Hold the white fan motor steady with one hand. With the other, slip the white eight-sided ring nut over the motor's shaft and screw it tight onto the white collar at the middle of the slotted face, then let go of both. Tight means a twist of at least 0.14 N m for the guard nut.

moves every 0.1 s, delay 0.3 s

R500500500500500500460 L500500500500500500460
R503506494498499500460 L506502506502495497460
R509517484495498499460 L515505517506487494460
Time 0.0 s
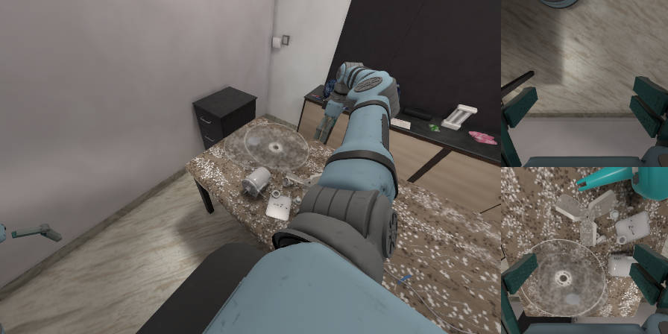C548 R582611396500600500434500425120e568548337 L366616278500600500435500424120e409577240

R511530476492496498460 L522506525509481490460
R509539471490494498468e515526491 L525506527509479488479
R502542472490492497500e513531492 L525504526508479487500
R492540479492490497500e508537493 L524503524507480486500
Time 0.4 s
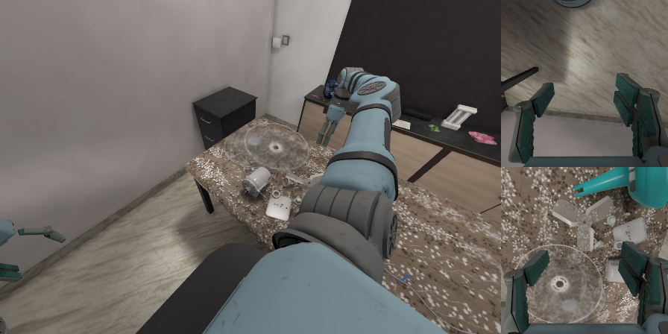C548 R585615392501600496436497423085e571550337 L370617283505600506444508417073e410577241

R482537486494489497500 L523502522506481486500
R470534495497487496500 L524501522505481485500
R461531503501485495500 L526499523504480483500
R456526513507483495500 L527497523503480481500
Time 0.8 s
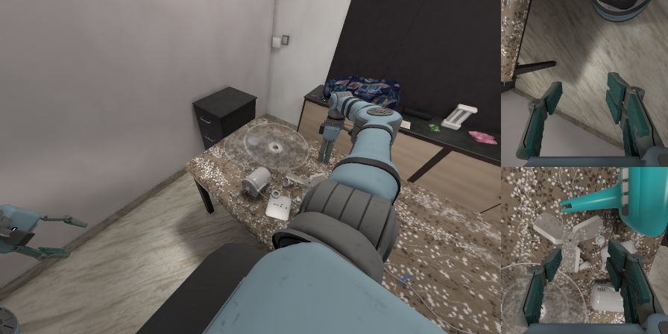C548 R584633382506598483446489417064e575562333 L380619293520596520474524407062e411578242

R455521516511481495500 L527495521502480480500
R454519511515480498500 L526494519501481479500
R453520501515479502500 L524493517500483480500
R454520487511480506500 L519494513499487484500
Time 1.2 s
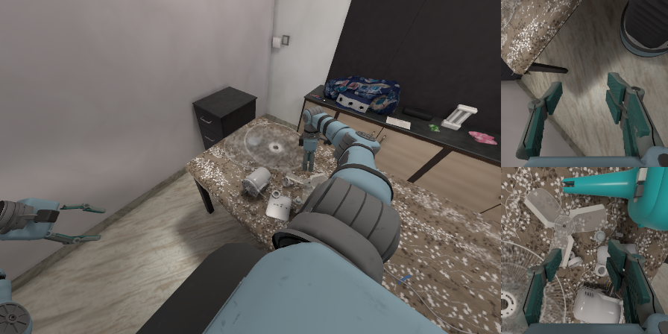C548 R568645384516598489465496406064e571578332 L391618302535588531508530405062e413580243

R458518478507482508500 L513495509500491489500
R464516474504486508500 L507497504500495494500
R472512475501489508500 L502499501
R481508480499493506500
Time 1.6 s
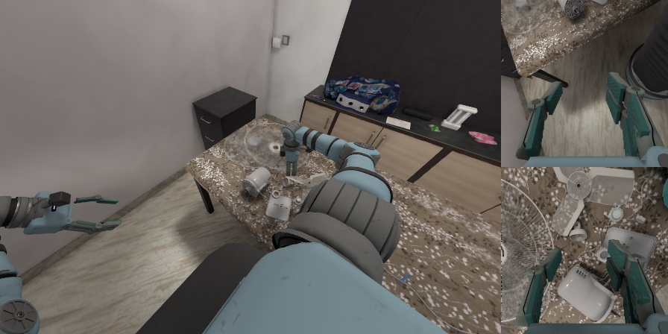C548 R548653383514598513494514401064e573584328 L400616309548578539536523410062e414580244

R488505486498496504500
R495503493498498503500
hold
hold
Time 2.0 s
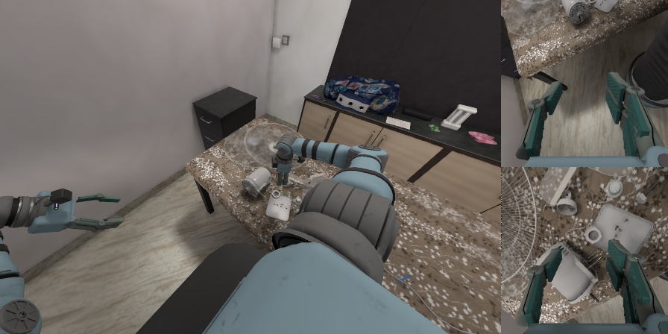C548 R537657375504598517506517402064e577584325 L401615310550576541539522411062e414581244

hold
hold
hold
R500502500e500502500 L500503500e500504500
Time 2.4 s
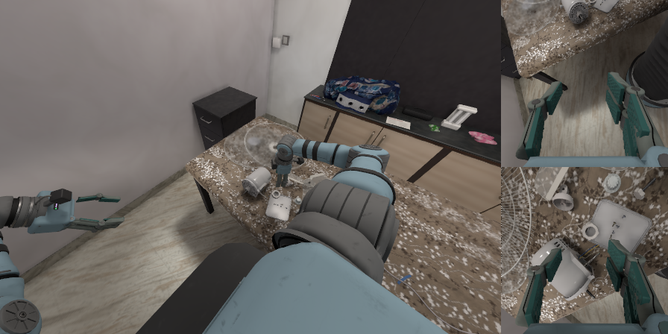C548 R536658373502599516507516402064e577583325 L401615310550576541539522411062e414581244

R500509500e500509500 L500509500e500511500
R500517500e500518500 L500517500e500519500
R500524500e500525499 L500524500e500523500
R500528500e499530497 L500528500e500525499
R500526500e499528498 L500526500e500524499
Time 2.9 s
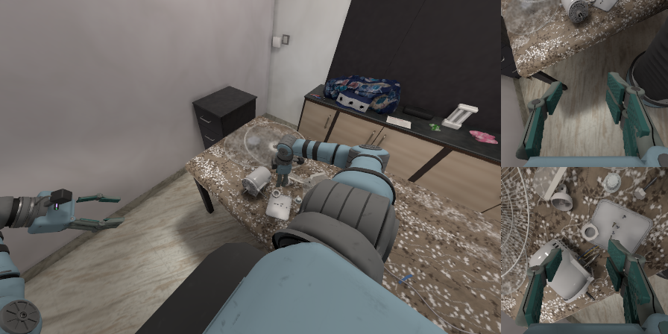C548 R536658373502599516507516402064e577582325 L401616310550576541539522411062e414580244

R500522499e500523500 L500522499e500522500
R500518499e501518501 L500518499e500520500
R500519500e500520500 L500519500e500520500
R500517500e501518501 L500517500e500519500
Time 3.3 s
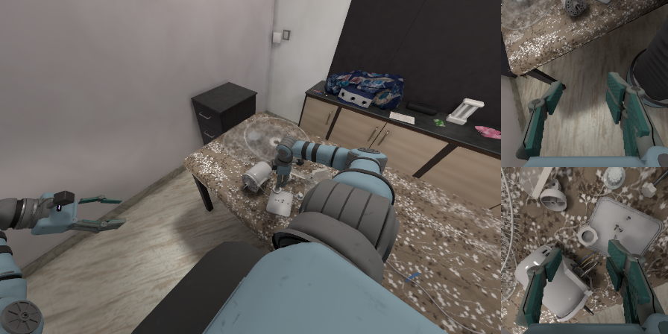C548 R536659373502599516507516401064e577584324 L402617310550576541539522411062e415580244

R500512500e502510503 L500512500e499517500
R500505500e502503503 Le499509500
hold
hold
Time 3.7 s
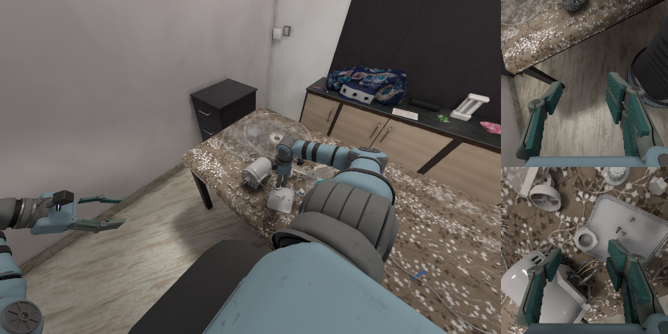C548 R536659373502599516507516401064e577585325 L402617310550576541539522411062e415582244

hold
hold
R501512501501505501500
R502522502501509502500
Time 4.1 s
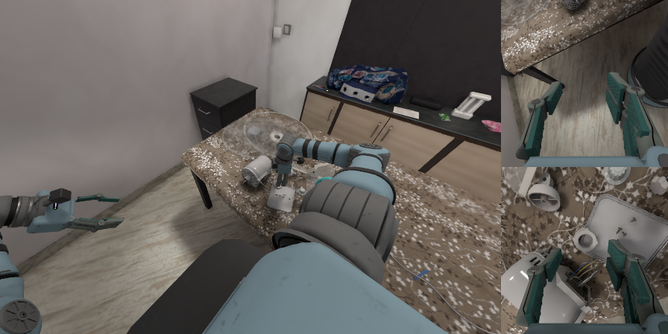C548 R536657373502599516507516402064e577583325 L401615310550576541539522411062e414581244

R501524502500509501500
R501520502500507501500
R501517502501505501500
R500513502
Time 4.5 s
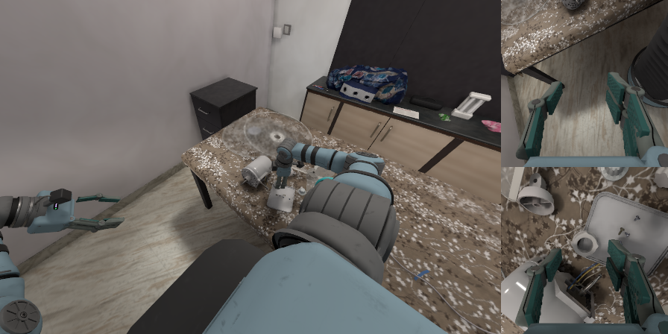C548 R537662374501599516501516401064e576588323 L402615310550576541539522411062e415581244

R500511501
R500510501
R500507501
R500502500500500500471
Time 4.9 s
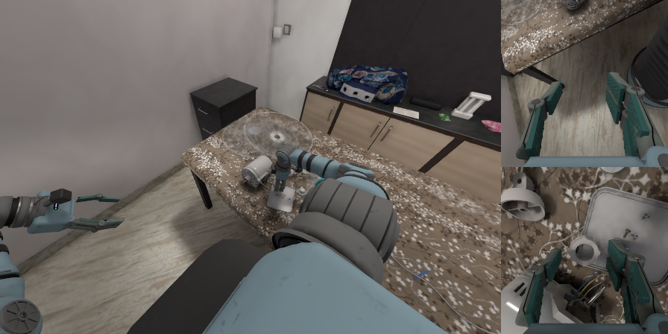C548 R537670375501599516493516402064e573596321 L401615310550576541539522411062e415581244

hold
hold
hold
hold
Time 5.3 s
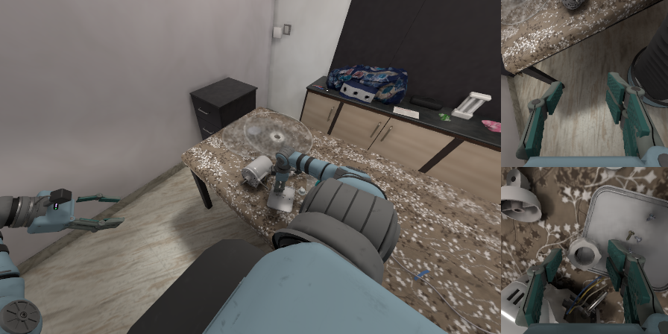C548 R537672375501599516493516402059e571598320 L402615310550576541539522411062e415581244

hold
R500498500
R500483498
R497467495501498500500
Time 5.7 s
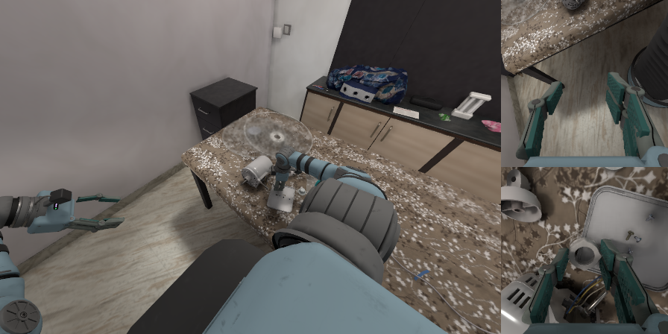C548 R537672375501599516493516402044e571598320 L401615310550576541539522411062e414581244

R484461491500492503500
R469463486498485506500
R459467482498479508500
R456471479499476509500 L499500500
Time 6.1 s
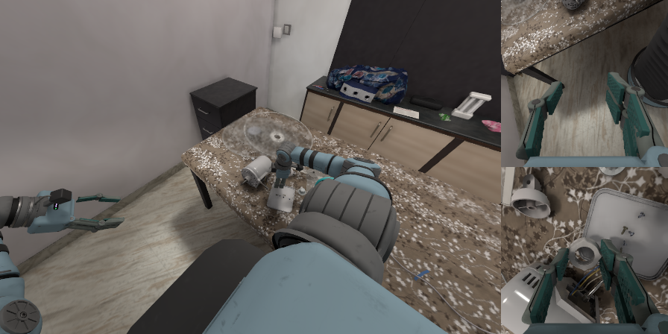C548 R536663374501598518495518402044e575592322 L401615310550576541539522411062e414581244

R456473475499475510500
R458474472499474510500
R461476470500474510500
R463481472501474510500
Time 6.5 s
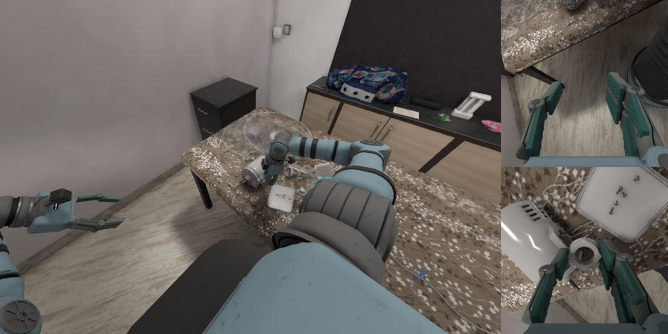C548 R519650366486598515523518404044e578580326 L401615310550576541539522411062e415581244

R462494484504474511500
R458507496507475513500
R452514499510476514500
R448514497512477514500
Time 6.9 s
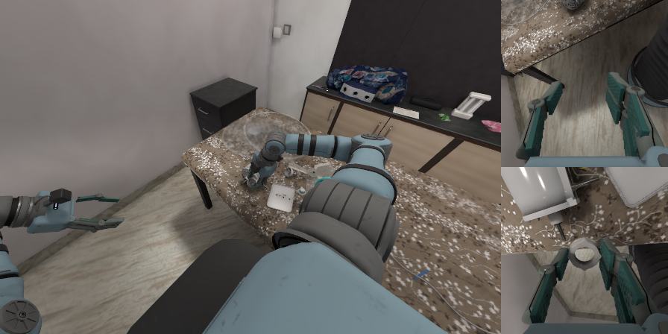C548 R504641355469595509553525419044e577577328 L401615310550576541539522411062e414581244

R445510492512478512500
R443506487512479511500
R444502484511480510500
R446499481510481510500
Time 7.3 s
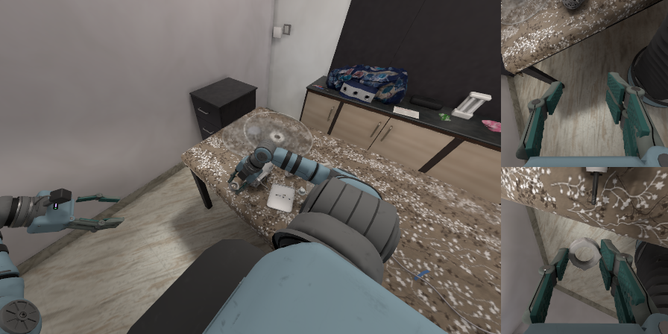C548 R483646354450586506571546446044e566602321 L401615310550577541539522411062e414581244

R447495479509482509500
R448492478509482509500
R449489476509482508500
R450487473509482508500
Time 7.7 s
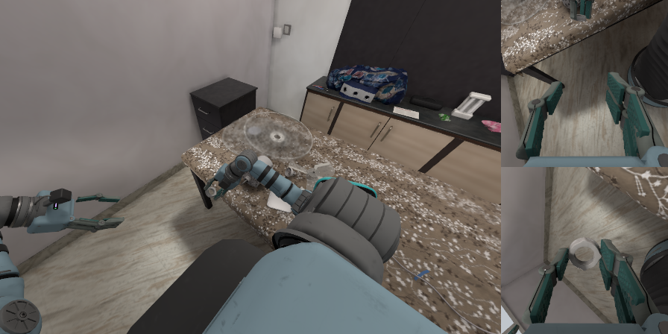C548 R461647348437578503575561476044e546618312 L401615310550577541539522411062e415581244

R452484472509483508500
R453481470509483508500
R454479469509483508500
R457478469509483508500
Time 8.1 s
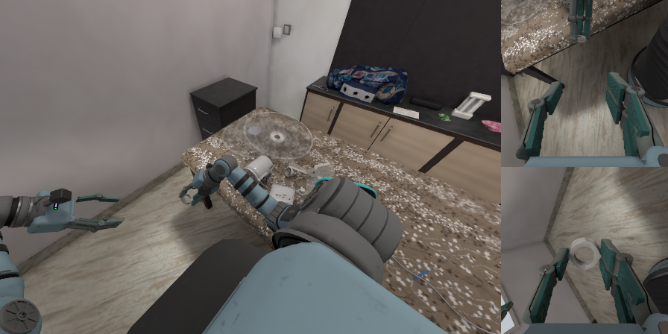C548 R440643338430571495571570503044e526623305 L401615310550577541539522411062e415581244

R463478471508484508500
R470480474507487507500
R478484480505491505500
R486489487503494504500
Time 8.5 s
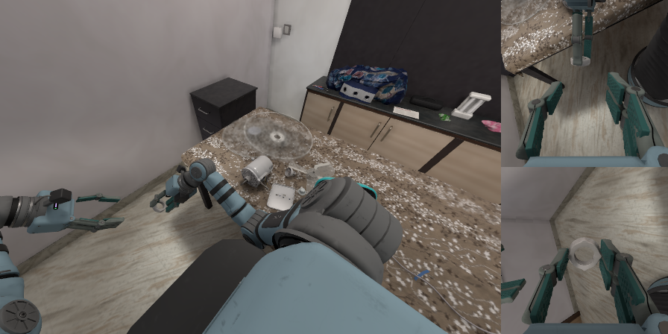C548 R421635325425565486559575529044e508622298 L401615310550576541539522411062e415581244

R494494494502497502500
hold
R500499499
hold
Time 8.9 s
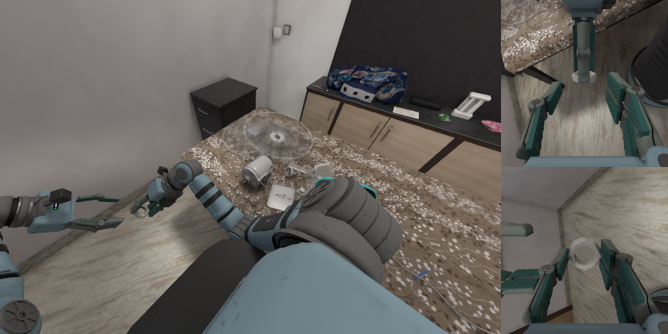C548 R413629318423561482550576541044e499619293 L401615310550576541539522411062e415581244

R500500500 L501501500
L506509504
L512517509501501500500
L514520511
L512518509
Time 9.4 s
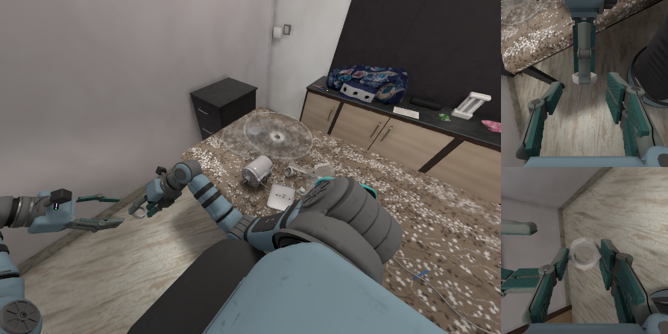C548 R413629318423561482550576541044e499619293 L402616310550576541539522411062e415581244

L510515508
L508512507
L508512506
L507510506
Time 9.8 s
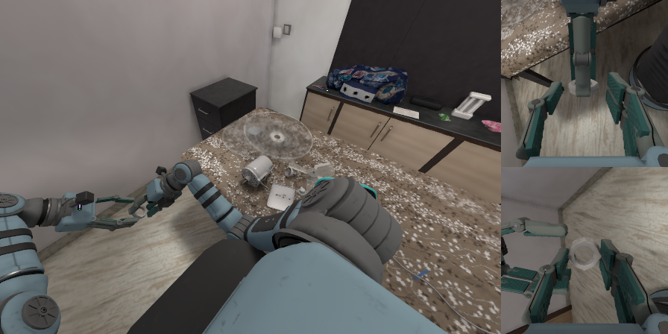C548 R413629318423561482550576541044e498619293 L407624314551576541538523410062e418584246

L504506504
L501502501500500501474
hold
hold
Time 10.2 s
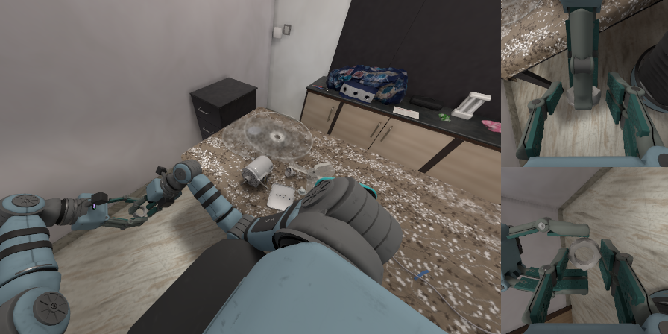C548 R413629318423561482550576541044e498619293 L410628317551576541538523410062e420585247

hold
hold
hold
R500500500500500500514
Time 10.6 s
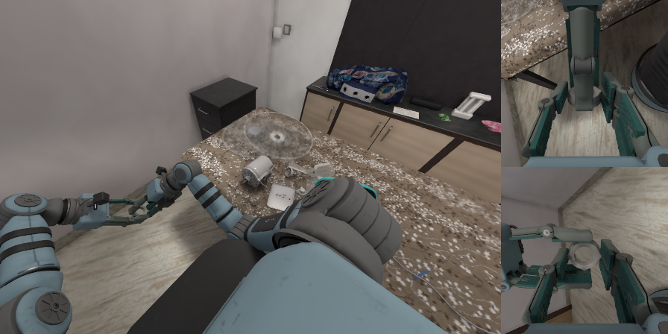C548 R413629318423561481550576541044e499619293 L410629317550576541538523410045e420585247

hold
hold
hold
R502498500
R512490503
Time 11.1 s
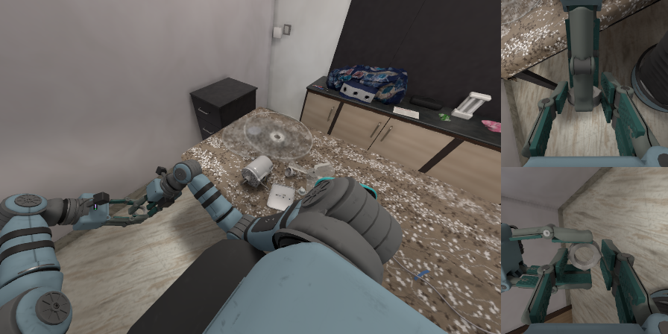C548 R413629318423561481550576541052e499619293 L410629317550576541538523410045e420585247

R523484507499501499500
R526489512494507495500
R523498516488513491500
R517506518485518489500
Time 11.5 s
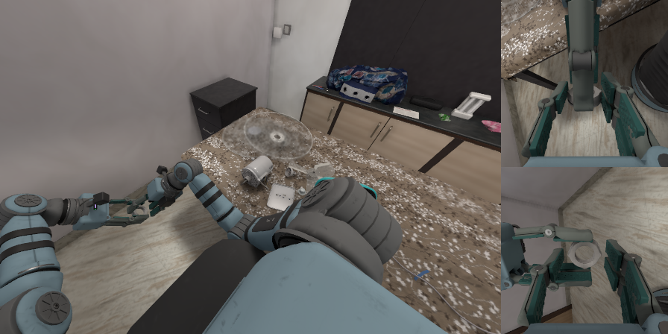C548 R414628318423561481550576541058e500619294 L410629317550576541538523410045e421585247

R514511519484521488500
R513512519484522488500
R514512519484523488500
R514511519485523488500
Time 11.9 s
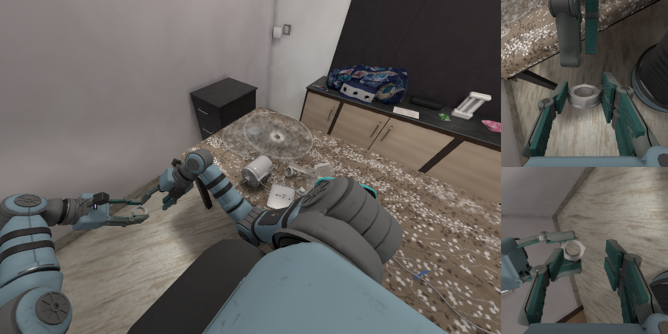C548 R424625324427566485563575521058e505620300 L410629317550576541538523410045e420585247

R514510518487523489540
R515510519487525489540
R516509518488525490540
R517509518488525491540
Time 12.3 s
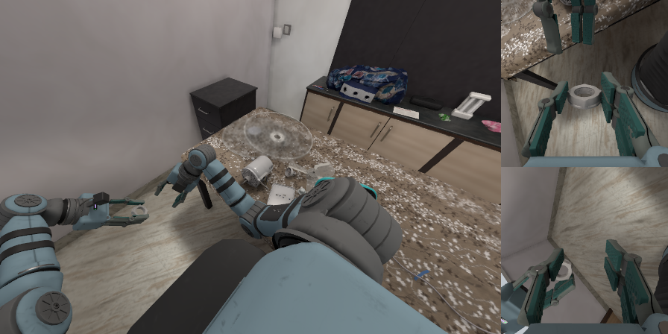C548 R430631332435575491575563481058e507619304 L410629317550576541538523410045e420585247

R517508518489526491532
R516507518490526492500
R517507518490526492500
R517506517490527493500
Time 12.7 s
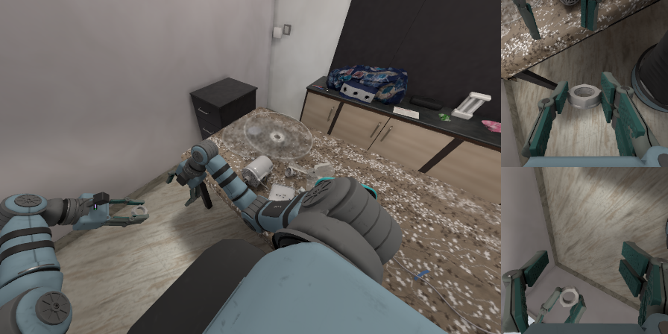C548 R437635340444583498569545444107e509617308 L410629317550576541538523410045e421585247

R518505518491527493500
R519504517492528493500
R519504517493528493500
R519504516494527494500
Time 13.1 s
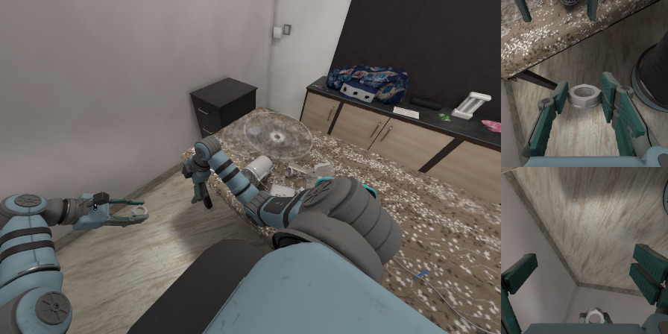C548 R444638348454589504546528415120e510616311 L410629317550576541538523410045e420585247

R519504517494528495500
R519504516495528495500
R520506516495529495500
R520507516496529496500
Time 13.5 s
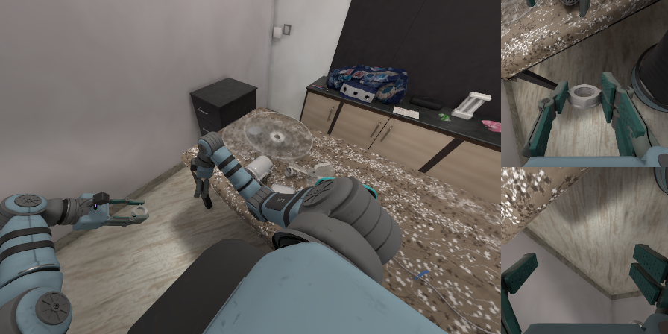C548 R451639354464593509514515402120e512615314 L410629317550576541538523410045e420585247

R520507515497529496500
R521506515497529496500
R522506515498529497500
R522505514499528497500
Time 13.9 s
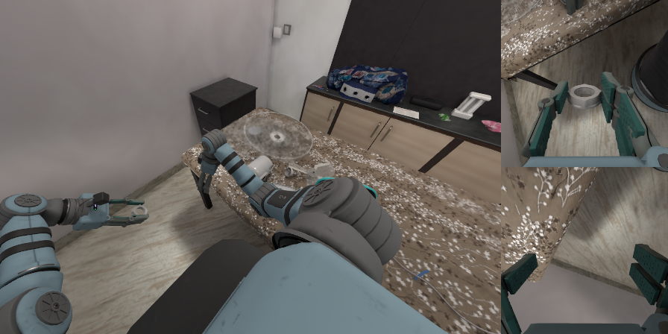C548 R460642362476596515469507405120e514613317 L410629317550576541538523410045e420585247

R522505514499529497500
R522504514500529497500
R523504513501529497500
R524503513502529497500
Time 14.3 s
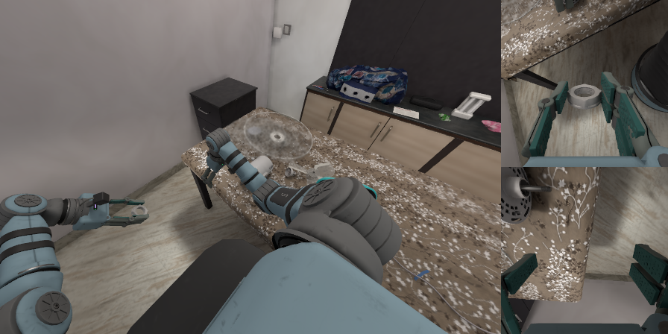C548 R469645368487597519432505427120e517612319 L410629317550576541538523410045e420585247

R524503513502529498500
R523502512503529498500
R523501512504529498500
R524501511505529498500
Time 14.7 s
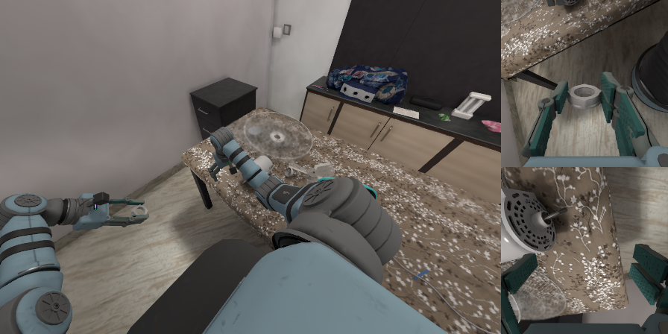C548 R479646374500598522408509461120e519611321 L410629317550576541538523410045e420585247

R524500511505529498500
R524500510506528499500
R524499510507527499500
R525499510508528498500
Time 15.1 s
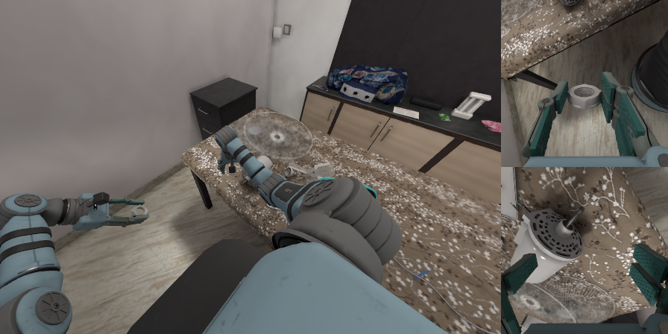C548 R489647379512596524401511504120e521610323 L410629317550576541538523410045e420585247

R524498509508527498500
R520498507507522499500
R515498505505516499500
R508498503503508499500
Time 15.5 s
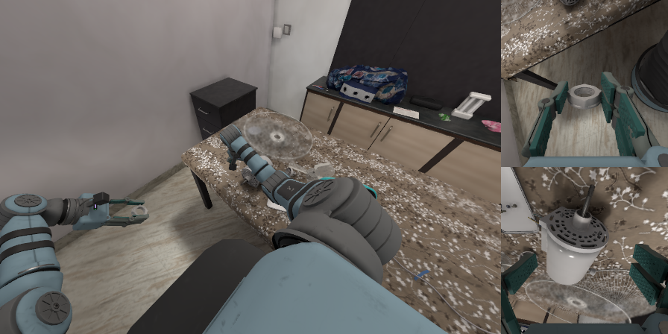C548 R498647383522594525409511540120e524609325 L410629317550576541538523410045e420585247

hold
R500500499500500500500
hold
hold
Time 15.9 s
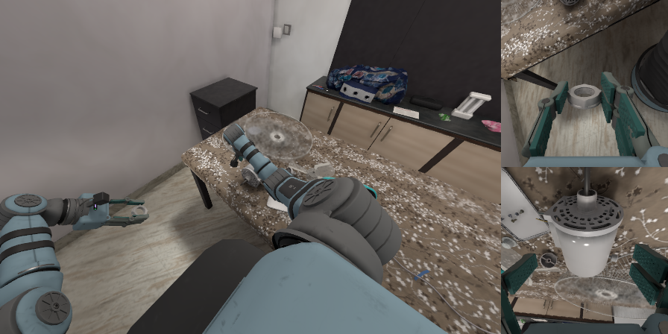C548 R506647386532591525425507566120e525608326 L410629317550576541538523410045e420585247

R504511505494500502500
R508523509489501503500
R509527511487501504500
R508524510488500505500
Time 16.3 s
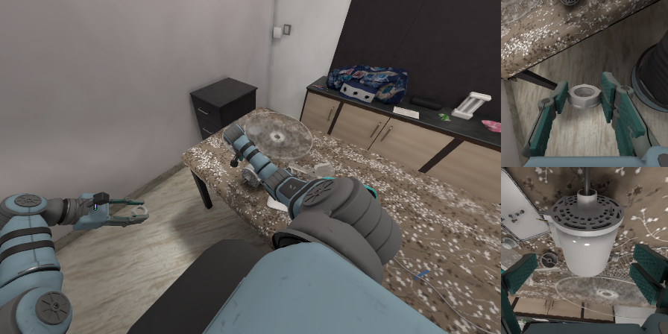C548 R506647385532591525425507566120e525608326 L410629317550576541538523410045e420585247

R506519506493500504500
R505516503497500503500
R504515502499500502500
R504515502499500502500
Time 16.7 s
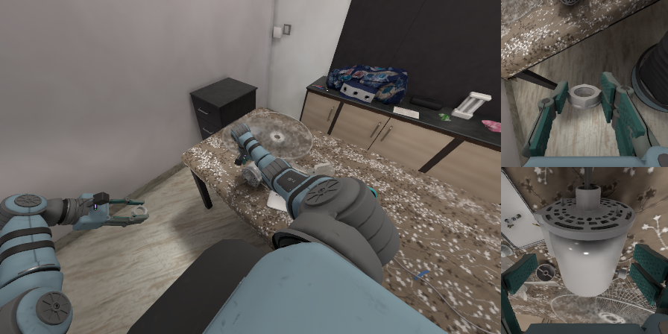C548 R509657389527596508426516565120e522601331 L410629317550577541538523410045e420585247

R503515501499500502500
R503513501499500502500
R502508500
R501502500500500501460
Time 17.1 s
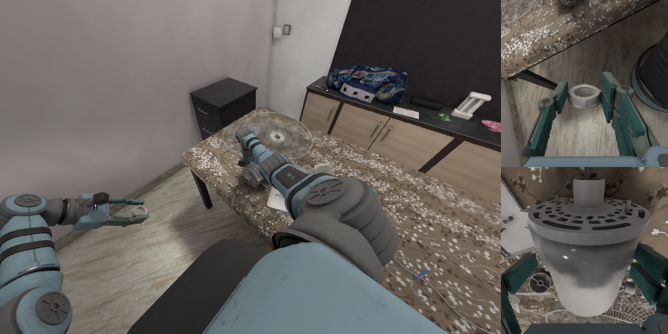C548 R511664390524597504426516565120e521598334 L410629317550576541538523410045e420585247

R500500500500500500460
R500500500500500500460
R498501502501500500460
R498499502501500500490 L500499502500499499500
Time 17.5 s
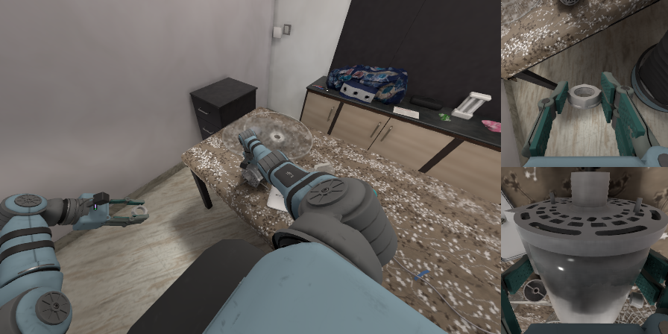C548 R512668390523597503425516565120e520597334 L410629317550576541538523410045e420585247

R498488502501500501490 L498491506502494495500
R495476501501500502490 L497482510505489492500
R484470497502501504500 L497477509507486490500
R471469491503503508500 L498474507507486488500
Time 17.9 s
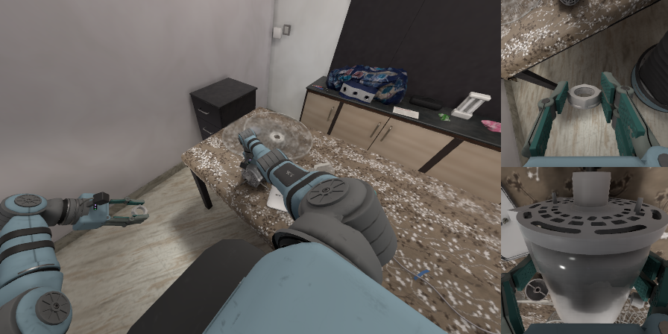C548 R513667390524597502426517565111e519596335 L410628317550576541539523411045e420585247

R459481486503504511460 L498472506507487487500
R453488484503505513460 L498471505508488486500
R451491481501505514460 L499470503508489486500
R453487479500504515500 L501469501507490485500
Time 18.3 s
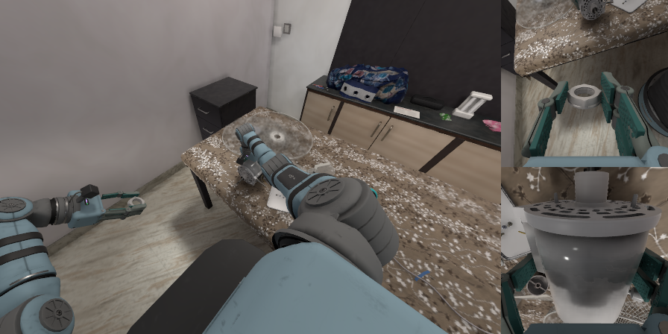C549 R508660389519598504425512566113e523600331 L409621320551568553554523419045e420589244

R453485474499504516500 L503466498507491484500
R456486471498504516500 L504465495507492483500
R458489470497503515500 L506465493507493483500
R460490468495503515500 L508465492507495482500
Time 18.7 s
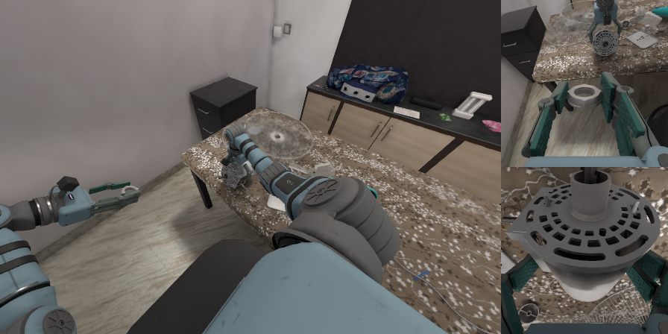C549 R487656382499600507430495571113e521604328 L409608323552550569573516433045e420593241

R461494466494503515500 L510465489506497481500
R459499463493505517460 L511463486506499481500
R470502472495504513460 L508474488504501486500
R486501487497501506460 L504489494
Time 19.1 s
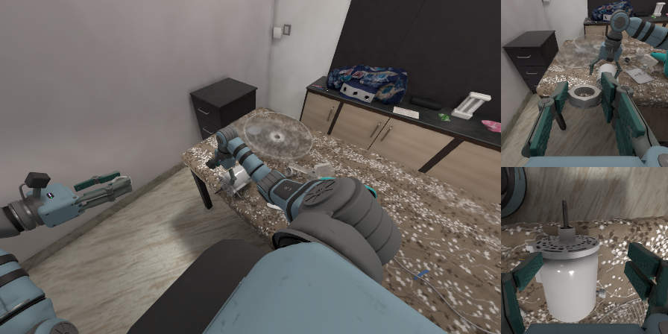C548 R470650371480598505435483574104e519609324 L411593321554531578582503443045e420598238

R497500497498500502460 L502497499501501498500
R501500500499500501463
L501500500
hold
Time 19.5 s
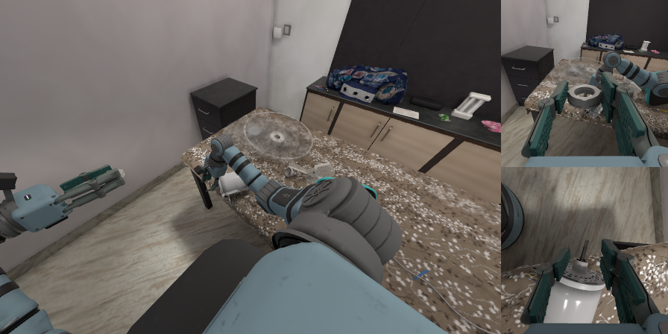C548 R458650360465594500442478578036e519613319 L414583316558517580582490443045e421601235

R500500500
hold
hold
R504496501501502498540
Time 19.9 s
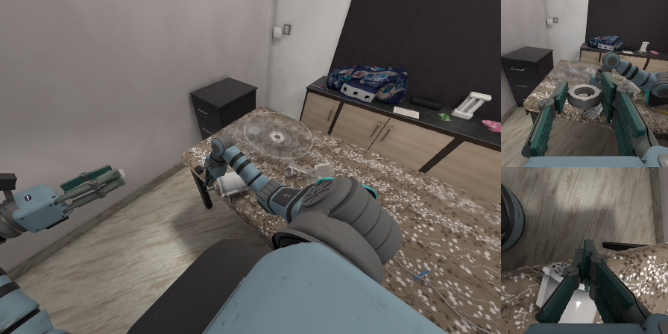C548 R458650360464593499442478578000e519613319 L414583316558516580582490443045e421601234

R508492501502505495540
R509490502503506494540
R509490502503506494540
R510492503503506493540
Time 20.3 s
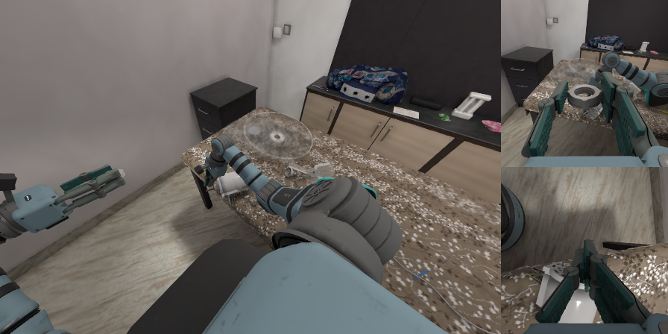C548 R458649360465594500443478579000e519613319 L414583316558516580581490443045e421601234

R513494503504507492540
R517498505504509490540
R521502507505511488534
R523504508506512487500
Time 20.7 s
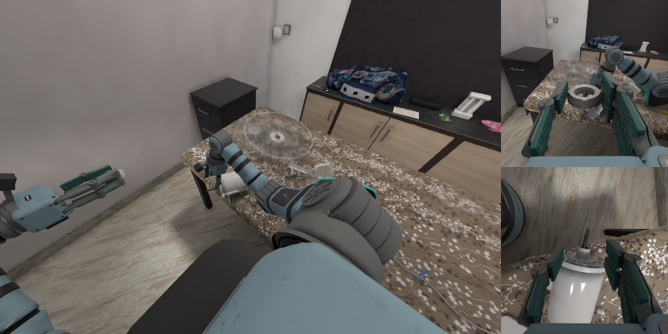C548 R463645361474596507448480583067e518613319 L414583316558516580582490443045e421601235

R524505508506512487500
R521504507506511488500
R518503506505509490500
R511502503503505494500
